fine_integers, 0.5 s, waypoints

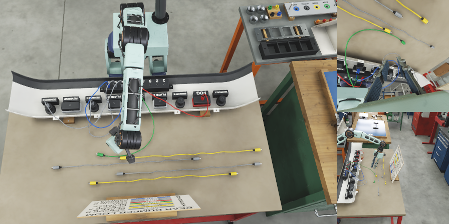R 571 -101 159, -34 -29 -90, 65 -76 0, 30. Base. Camera 1012 35 1397, -41 7 -91, 7 100 5
57063,-10148,15897,27328,10098,-6406,3034,0,0,0

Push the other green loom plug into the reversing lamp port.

59104,-14424,11337,21247,14820,-8262,3034,4,-4,0
